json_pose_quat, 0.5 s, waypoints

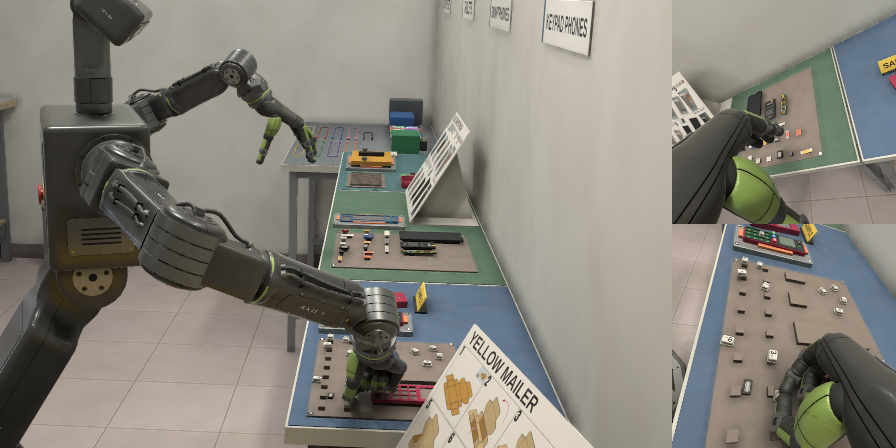R 373 -385 887, -23 20 -95, 71 71 -2, 0, tips 18 38 106, 19 52 107, 6 43 70, -10 40 62, -21 40 56. L 448 304 1145, 0 0 -100, -100 0 0, 96, tips 15 12 123, 21 -106 124, 4 -106 125, -13 -107 122, -28 -104 102. Base. Camera -83 -1639 1505, 31 92 -24, 95 -31 3
{"right": {"position": [0.373, -0.385, 0.887], "rotation": [0.148, -0.380, -0.912, -0.049], "gripper": 0.000, "thumb": [0.018, 0.038, 0.106], "index": [0.019, 0.052, 0.107], "middle": [0.006, 0.043, 0.070], "ring": [-0.010, 0.040, 0.062], "little": [-0.021, 0.040, 0.056]}, "left": {"position": [0.448, 0.304, 1.145], "rotation": [0.000, -0.707, 0.707, 0.001], "gripper": 0.096, "thumb": [0.015, 0.012, 0.123], "index": [0.021, -0.106, 0.124], "middle": [0.004, -0.106, 0.125], "ring": [-0.013, -0.107, 0.122], "little": [-0.028, -0.104, 0.102]}, "base": [0.000, 0.000, 0.000]}

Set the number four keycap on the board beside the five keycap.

{"right": {"position": [0.374, -0.385, 0.893], "gripper": 0.002, "thumb": [0.018, 0.033, 0.106], "index": [0.018, 0.061, 0.108], "ring": [-0.010, 0.041, 0.065], "little": [-0.022, 0.040, 0.057]}}
